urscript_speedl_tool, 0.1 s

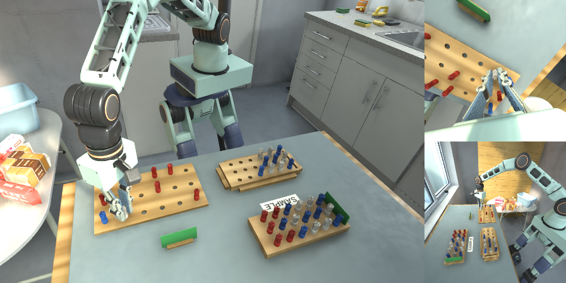R -191 510 372, 0 100 -1, -44 -1 -90, 13. Base. Camera 563, 2 63 78, 100 -4 0

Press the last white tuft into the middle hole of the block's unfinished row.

speedl(in_tool([0.012, -0.006, -0.140, 0.00, 0.00, 0.00]), a=5)
rq_move(255)
set_base([0.000, 0.000, 0.00])
